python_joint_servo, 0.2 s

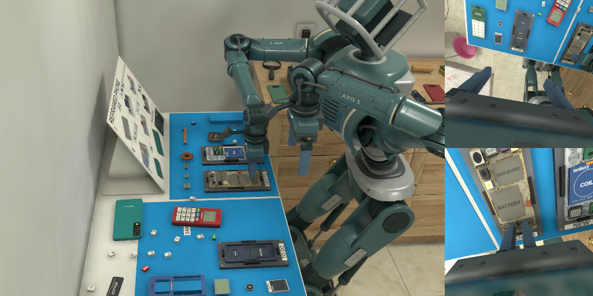R joints 89 14 -105 112 -96 77 -78, 327 5 37, 0 0 -100, -4 -100 0, 14. L joints 10 121 19 126 132 -94 40, 277 312 319, 0 0 -100, 0 -100 0, 110. Torso joints 355. Base. Camera 556 1292 1032, -8 -82 -57, -100 8 3
right.servo_j([1.556, 0.244, -1.830, 1.962, -1.683, 1.337, -1.365])
right.gripper.move(0.014)
left.servo_j([0.181, 2.108, 0.340, 2.198, 2.310, -1.642, 0.699])
left.gripper.move(0.110)
torso.move(0.355)
base.move(0.000, 0.000, 0.000)

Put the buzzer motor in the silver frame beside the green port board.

right.servo_j([1.555, 0.237, -1.831, 1.958, -1.686, 1.334, -1.400])
